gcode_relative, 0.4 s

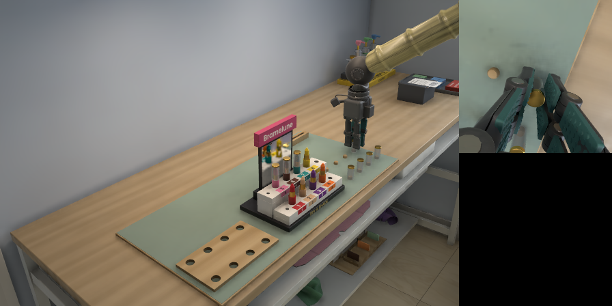R 697 -514 906, -1 0 -100, 0 -100 0, 15. Base. Camera 82 685 1519, 63 -64 -44, -73 -68 -5

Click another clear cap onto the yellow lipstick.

G91 G1 X-0.2 Y6.3 Z21.5 A0.0 B0.0 C0.0 S0.4
